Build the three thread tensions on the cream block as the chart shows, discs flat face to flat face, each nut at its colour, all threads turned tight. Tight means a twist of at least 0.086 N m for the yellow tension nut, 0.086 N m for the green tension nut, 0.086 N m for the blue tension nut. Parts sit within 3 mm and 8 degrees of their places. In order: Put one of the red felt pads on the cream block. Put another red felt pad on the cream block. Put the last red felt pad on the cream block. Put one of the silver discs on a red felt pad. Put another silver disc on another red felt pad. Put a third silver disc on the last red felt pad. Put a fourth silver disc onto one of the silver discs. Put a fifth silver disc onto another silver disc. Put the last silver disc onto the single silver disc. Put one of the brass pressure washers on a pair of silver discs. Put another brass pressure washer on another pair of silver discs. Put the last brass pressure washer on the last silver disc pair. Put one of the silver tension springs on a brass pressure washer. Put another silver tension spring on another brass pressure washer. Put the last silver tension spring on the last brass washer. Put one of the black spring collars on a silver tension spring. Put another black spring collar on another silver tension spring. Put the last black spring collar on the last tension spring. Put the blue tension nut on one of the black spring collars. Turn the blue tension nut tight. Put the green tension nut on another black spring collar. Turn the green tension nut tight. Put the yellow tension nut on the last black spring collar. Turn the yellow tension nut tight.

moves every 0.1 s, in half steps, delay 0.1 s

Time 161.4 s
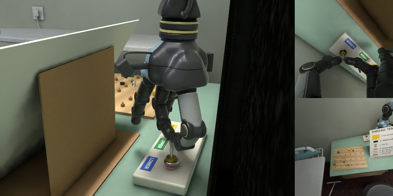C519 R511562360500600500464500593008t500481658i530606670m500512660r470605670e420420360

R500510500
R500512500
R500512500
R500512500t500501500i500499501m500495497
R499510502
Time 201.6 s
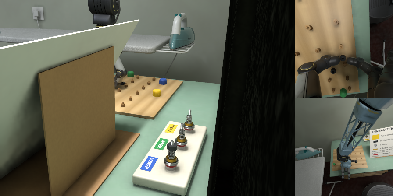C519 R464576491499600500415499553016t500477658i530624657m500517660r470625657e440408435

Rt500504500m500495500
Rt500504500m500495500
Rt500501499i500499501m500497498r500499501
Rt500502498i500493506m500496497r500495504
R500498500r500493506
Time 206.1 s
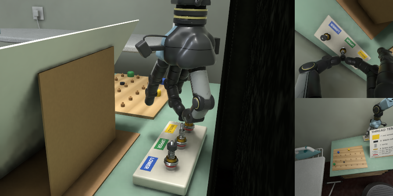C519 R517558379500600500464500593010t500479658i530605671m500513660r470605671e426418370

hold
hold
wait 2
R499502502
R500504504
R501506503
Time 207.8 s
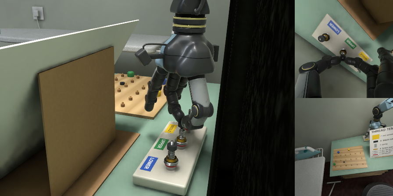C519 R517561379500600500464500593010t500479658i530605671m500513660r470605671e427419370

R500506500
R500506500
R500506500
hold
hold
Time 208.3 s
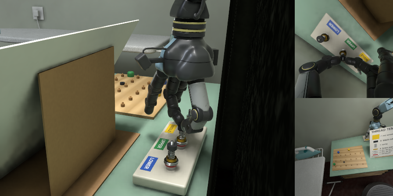C519 R517563379500600500464500593010t500480658i530605671m500513660r470605671e428420370

hold
Rt500501499m500498499
R500498500t500501500m500499500
R500496500t500499500m500501500
R499494502
R500482504t500498500m500502500
R500470511t500496500i500509495m500507500r500509495
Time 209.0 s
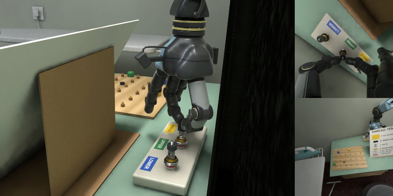C519 R517562379500600500464500593011t500479658i530605671m500514660r470605671e428420370

R498464530500494500500t500493500i500514491m500509500r500513492
R496468553502486501500t500491501i500513490m500511500r500514490
R496478583502476501500t500491501i500507494m500510500r500509492
R492492606500466500500t500495500i500505496e511490529
R493504619499456502500t500499499i500507494r500505496
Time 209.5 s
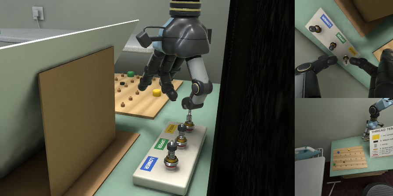C519 R516555393500600500452500588034t500469659i530617664m500527660r470619662e426414374

R493510624500450500500i500508493
R488512624500448500500i500505496r500503497
R485510622500446500500r500505496
R480510623502446501500
R474510622502450501500r500505496
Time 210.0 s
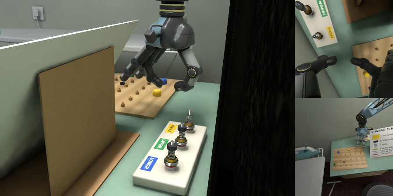C519 R513557426500600500417500556036t500469658i530624657m500529660r470621661e432414384

R464512620500456500500r500504497
R458510619500462500500r500502498
R453510615500474500500e518498548
R449510613502486501500
R443510613
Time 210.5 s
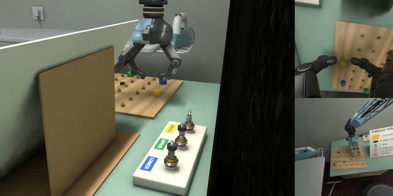C519 R502560457500600499403500526036t500469658i530625657m500529660r470623658e437414396

R440510609
R437510606500500500500
R439510602
R442512595
R448516582
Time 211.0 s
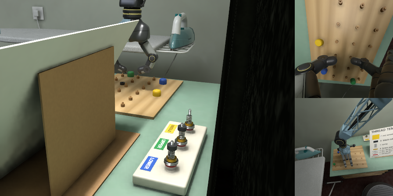C519 R486563485500600499403500525036t500469658i530625657m500529660r470623659e440411415

R461522563
R471526546
R483526528
R492524512
R497514501
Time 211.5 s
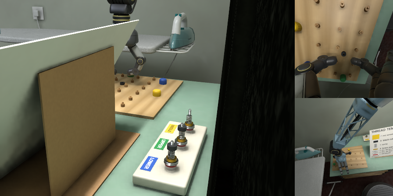C519 R478569498500600500403500525036t500469658i530625657m500529660r470623659e443413428

hold
hold
hold
R499510502t500502500m500498500r500502498
R499520502t500505500m500495500
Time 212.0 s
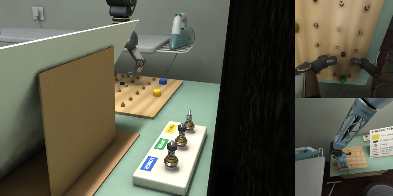C519 R477570498500600500403500525036t500469658i530625657m500529660r470623659e444414429

R499526502m500495500
R500524500t500504500m500495500
R500516500t500503500m500495500
R500510500m500495500
Rt500503500m500495500
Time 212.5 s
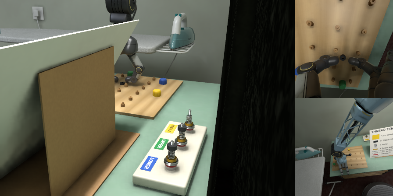C519 R477576498499600500403500525023t500475658i530625657m500521660r470622659e446417431

Rt500504500m500495500
Rt500504500m500495500
Rt500504500m500495500
Rt500504500m500495500
Rt500504500m500495500
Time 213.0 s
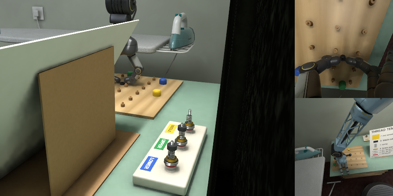C519 R477576498500600500403500525011t500479659i530625657m500514660r470622659e446418431

Rt500505499m500495499
Rt500501498i500499501m500497498r500502498
R501498498t500502498i500495504m500495497r500499501
R501492498i500493506r500496503
R500482500i500493506m500496498r500495504
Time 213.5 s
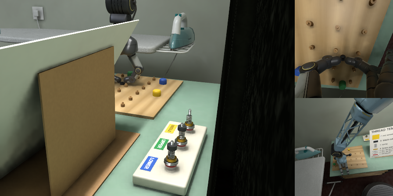C519 R477576498500600500403500525009t500480659i530621660m500512661r470621661e446418431

R498472499i500492506r500495504
R498468499r500494504
R500470500
Ri500495503r500496503
R500494500i500495503r500495503
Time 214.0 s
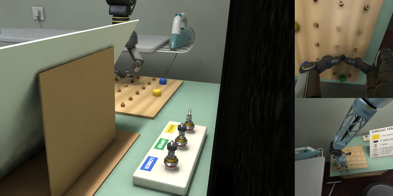C519 R477569498500600500403500525009t500480659i530612667m500512661r470612667e443413429

Ri500495503
hold
R501498498i500497502r500497501
R505486494
R514472484500502500500
R532466464500508500500e489490460
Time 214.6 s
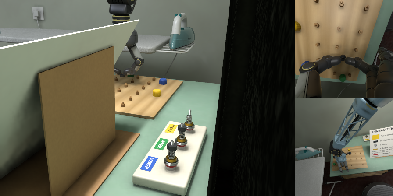C519 R478568498500600500403500524009t500480659i530606671m500512661r470605671e443413428

R550470443500512500500e492496448
R567480423500520500500
R578486408500526500500
R582490401500530500500
R583490397500534500500
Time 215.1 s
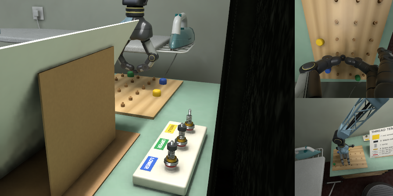C519 R492561482500600500408500538009t500480659i530605671m500512661r470605671e441412416

R578490395500536500500
R571490390500538500500
R563490384499538497500
R555490382499538497500
R544490377500538500500
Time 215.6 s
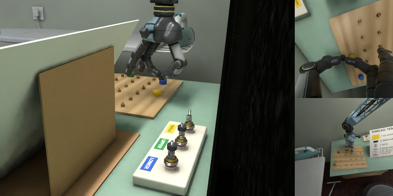C519 R512559453499600500425499566009t500480659i530605671m500512661r470605671e440415402

R535490373500538500500e483506444
R525490371498536499500e481504445
R518492372498532499500
R516492382498526499500
R512494394500522500500
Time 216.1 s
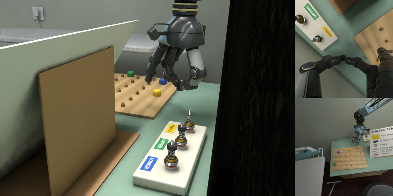C519 R521556420499600500451500587009t500480659i530605671m500512661r470605671e435416388

R510498415500516500500
R507506431498512499500
R505512454498506499500
R503514475
R500510489500502500500
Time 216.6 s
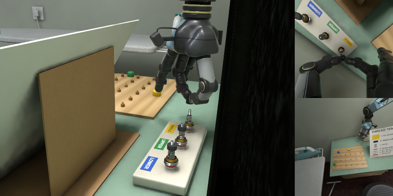C519 R524557399500600500464500593009t500480659i530605671m500512661r470605671e433418380

hold
hold
R500500500
R500504500
R500508500
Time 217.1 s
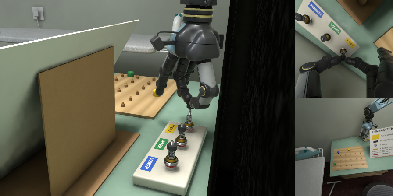C519 R524558398500600500464500593009t500480659i530605671m500512661r470605671e433419379

R499508502
R500506500
R500504500
hold
R500502500
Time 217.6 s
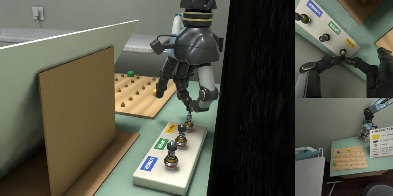C519 R524560398500600500464500593009t500480659i530605671m500512661r470605671e434420379

R500504500
R500506500
R500506500
R500506500
R500508500
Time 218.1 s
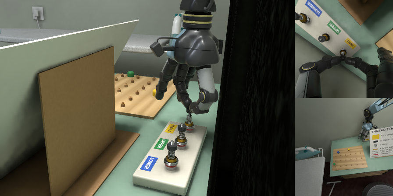C519 R524561398500600500464500593009t500480659i530605671m500512661r470605671e434421379

R500508500
R500508500
R500506500
R500506500
hold
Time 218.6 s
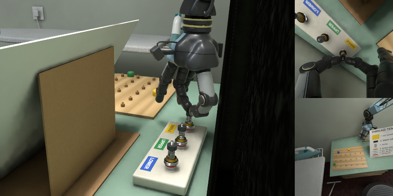C519 R524563398500600500464500593009t500480659i530605671m500512661r470605671e435422379

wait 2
Rt500502499m500497498
R500500500t500501499m500499499
R500498500t500499500m500501500
R500494500
R498482499t500498500m500501500
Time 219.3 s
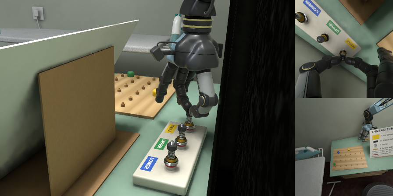C519 R524563398500600500464500593009t500480658i530605671m500513660r470605671e435422379

R498470499t500496500i500509494m500506500r500509495
R492460503t500494500i500514490m500509500r500514491
R485456504t500491500i500515489m500511500r500515490
R480468506t500490501i500511492m500511500r500510492
R480484506t500494501i500507495r500506495
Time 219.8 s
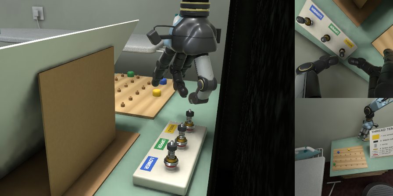C519 R522554398500600500464500593027t500473658i530619661m500523660r470620661e431417379

R489496506t500498500
Rt500500499i500501499r500505496
R500500500
Ri500502498r500503497
Rr500501499
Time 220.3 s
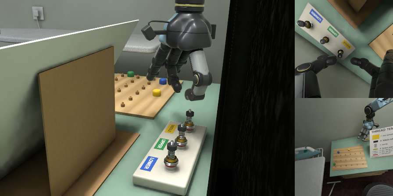C519 R520553399500600500464500593036t500469658i530623659m500529660r470624657e429414380

Rt500493508i500498502m500507506r500496504
Rt500475518i500487509m500526517r500485511
Rt500456519i500477515m500547518r500477516
Rt500449510i500479513m500551509r500472516
Rt500466503i500489506r500480511
Rt500483498
